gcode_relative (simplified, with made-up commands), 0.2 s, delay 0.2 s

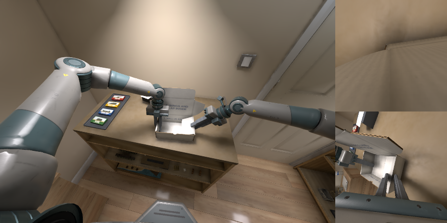R 564 -113 77, 8 63 -77, 6 -77 -63, 21. L 568 110 17, -21 0 -98, 0 -100 0, 14. Base. Camera 134 7 613, 71 7 -70, 10 -100 0

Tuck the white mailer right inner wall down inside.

T1 G91 G1 X0.3 Y-0.1 Z-0.1 A-0.1 B0.2 C0.1 S17.9
T2 G91 G1 X0.0 Y0.0 Z0.0 A0.0 B0.0 C0.0 S15.1
